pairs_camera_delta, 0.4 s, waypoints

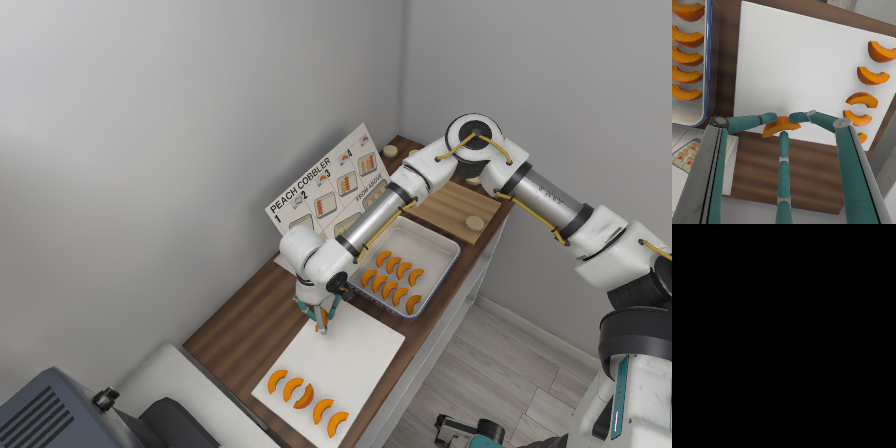R -31 239 981, 10 65 75, -81 49 -32, 24, tips 0 -19 199, 14 7 199, -18 10 200. Base. Camera 989, -7 -63 -77

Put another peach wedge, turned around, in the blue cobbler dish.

position x=+103 y=-53 z=+27 rotation rx=-10.8 ry=-33.5 rz=-42.5 grip=-15 thumb thumb_x=+0 thumb_y=+2 thumb_z=-1 index index_x=-3 index_y=+0 index_z=-1 middle middle_x=+6 middle_y=-4 middle_z=-2 | base forward=+0 left=+0 turn_left=+0.0
